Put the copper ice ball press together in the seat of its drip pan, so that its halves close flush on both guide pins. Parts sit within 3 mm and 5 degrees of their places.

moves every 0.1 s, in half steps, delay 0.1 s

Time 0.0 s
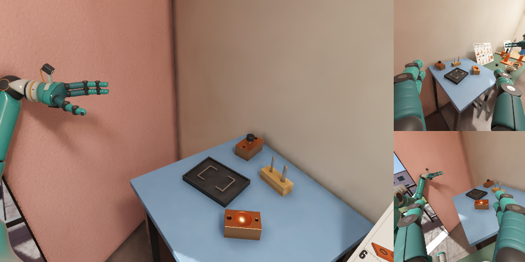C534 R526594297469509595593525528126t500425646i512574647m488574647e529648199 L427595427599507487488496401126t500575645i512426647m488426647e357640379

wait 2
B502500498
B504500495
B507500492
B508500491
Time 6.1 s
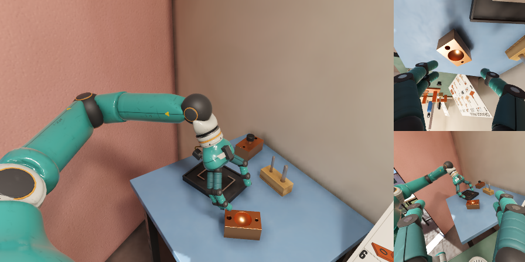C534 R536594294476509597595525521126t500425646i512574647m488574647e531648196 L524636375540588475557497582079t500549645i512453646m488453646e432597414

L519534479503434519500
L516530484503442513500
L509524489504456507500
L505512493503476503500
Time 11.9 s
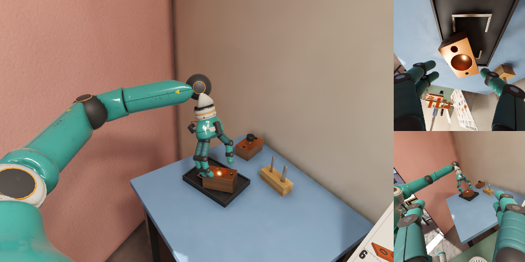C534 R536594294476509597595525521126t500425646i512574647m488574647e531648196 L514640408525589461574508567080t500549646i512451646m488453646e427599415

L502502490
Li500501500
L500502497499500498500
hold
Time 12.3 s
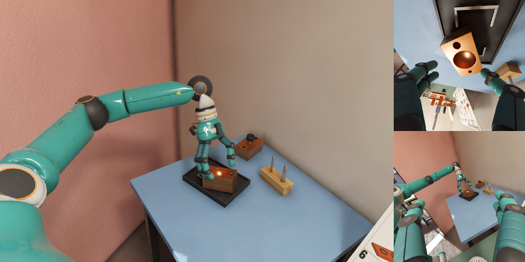C534 R536594294476509597595525521126t500425646i512574647m488574647e531648196 L515640406525588459574509566079t500549646i512452647m488453646e427599415

hold
L500504500500492503500t500499500i500502500m500502500
L500506500500482503500t500495500i500505500m500505500
L498506501500474503500i500505500m500505500
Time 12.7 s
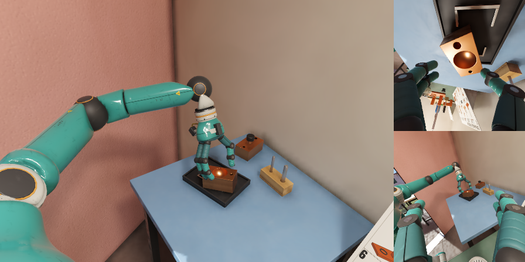C534 R536594294476509597595525521126t500425646i512574647m488574647e531648196 L515641406526588460572510569078t500548646i512453646m488454646e426599415

L498504504500470503500i500504500m500504500
L498506504500468503500t500498500
L498506504500466503500
L498504504500466503500t500493500i500506500m500506500
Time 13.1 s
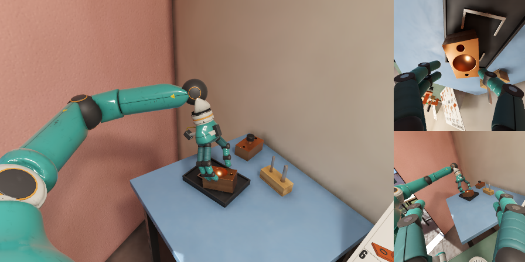C534 R536594294476509597595525521126t500425646i512574647m488574647e531648196 L514642407533588466554512583069t500544646i512458646m488458646e421598415

L501506504500470503500t500498500i500502500m500502500
L500518503498478501500i500499500m500499500
L500530503498488501500t500502500i500498500
L500536500m500498500
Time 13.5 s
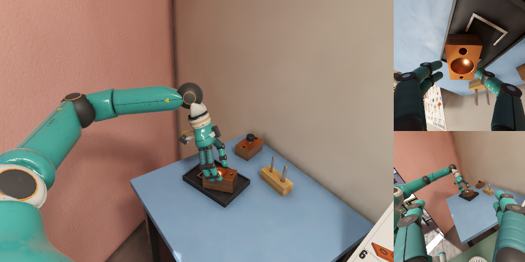C534 R536594294476509597595525521126t500425646i512574647m488574647e531648196 L514645408537589473537513592064t500541646i512460647m488460646e418598416

L500536500
L500524500
hold
hold
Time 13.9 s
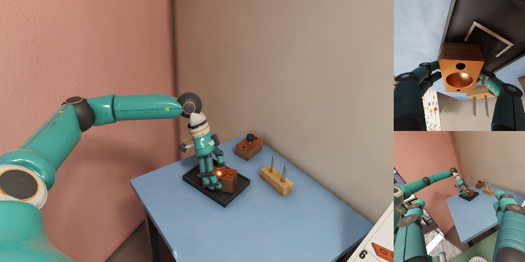C534 R536594294476509597595525521126t500425646i512574647m488574647e531648196 L515651408537589473536513592066t500542646i512459646m488459646e418600415

hold
Lt500495500i500505500m500505500
hold
Lt500495500i500505500m500505500
Lt500495500i500505500m500505500
Lt500495500i500505500m500505500
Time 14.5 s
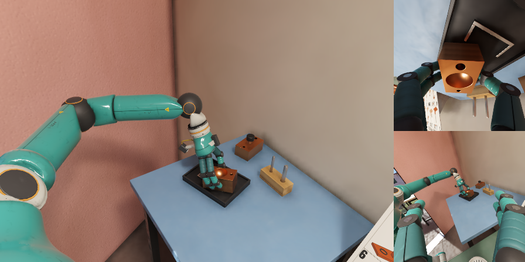C534 R536594294476509597595525521126t500425646i512574647m488574647e531648196 L515651408537589473536513592056t500537646i512464647m488464646e418600415

Lt500500499i500505500m500505500
Lt500496499i500503500m500503500
Lt500485497i500510498m500509498
Lt500475493i500516496m500516496
Lt500473492i500519495m500519495
L500492500t500473492i500520495m500520495
L499476498503504500500
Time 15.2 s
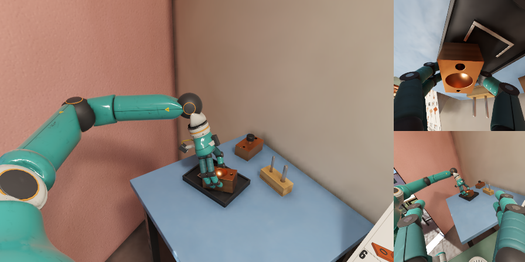C534 R536594294476509597595525521126t500425646i512574647m488574647e531648196 L515651408537589473536513592050t500534645i512467646m488467646e419600415

L498464504506516500500
L497460515513530500500
L495476525517538501500
L492488531518540503500
